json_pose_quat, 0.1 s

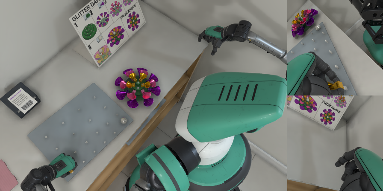R 388 -331 1032, -1 -1 -100, 100 -1 -1, 52, tips 15 1 125, 15 92 126, 6 43 74, -10 40 66, -22 39 59. L 300 458 849, 1 0 -100, -17 99 0, 1, tips 15 -34 125, 16 -58 126, 7 -44 68, -9 -40 60, -21 -39 55. Camera 27 384 1938, 31 -32 -89, -59 -80 8
{"right": {"position": [0.388, -0.331, 1.032], "rotation": [0.001, -0.710, -0.705, 0.006], "gripper": 0.052, "thumb": [0.015, 0.001, 0.125], "index": [0.015, 0.092, 0.126], "middle": [0.006, 0.043, 0.074], "ring": [-0.010, 0.040, 0.066], "little": [-0.022, 0.039, 0.059]}, "left": {"position": [0.300, 0.458, 0.849], "rotation": [0.004, -0.084, 0.996, 0.001], "gripper": 0.001, "thumb": [0.015, -0.034, 0.125], "index": [0.016, -0.058, 0.126], "middle": [0.007, -0.044, 0.068], "ring": [-0.009, -0.040, 0.060], "little": [-0.021, -0.039, 0.055]}}

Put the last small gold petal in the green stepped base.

{"right": {"position": [0.387, -0.331, 1.032], "thumb": [0.015, 0.001, 0.124], "middle": [0.006, 0.043, 0.075], "little": [-0.021, 0.039, 0.060]}, "left": {"position": [0.304, 0.452, 0.883], "rotation": [0.000, -0.097, 0.995, 0.000], "gripper": 0.000, "thumb": [0.016, -0.048, 0.120], "index": [0.018, -0.045, 0.121], "middle": [0.007, -0.044, 0.065], "ring": [-0.009, -0.041, 0.057], "little": [-0.021, -0.041, 0.053]}}
